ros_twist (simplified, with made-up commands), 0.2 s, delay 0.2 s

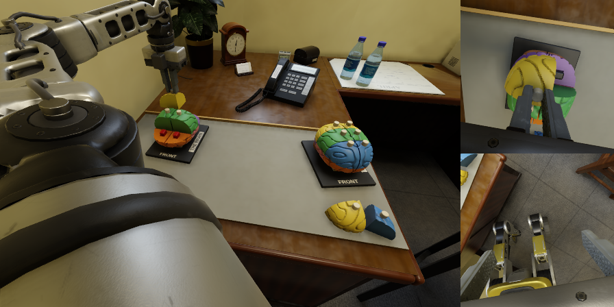R 299 -164 1103, 0 0 -100, 0 -100 0, 110. L 280 656 936, 0 0 -100, 63 -78 0, 13. Base. Head 54 45. Camera 87 66 1231, 41 58 -71, 81 -58 0

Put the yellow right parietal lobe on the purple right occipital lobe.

right_twist: {linear: {x: 0.000, y: 0.000, z: 0.000}, angular: {x: 0.00, y: 0.00, z: 0.00}}
right_gripper: {position: 0.110}
left_twist: {linear: {x: 0.000, y: -0.001, z: -0.024}, angular: {x: -0.01, y: 0.01, z: 0.02}}
left_gripper: {position: 0.000}
cmd_vel: {linear: {x: 0.000, y: 0.000}, angular: {z: 0.00}}
head: {pan: 0.00, tilt: 0.00}
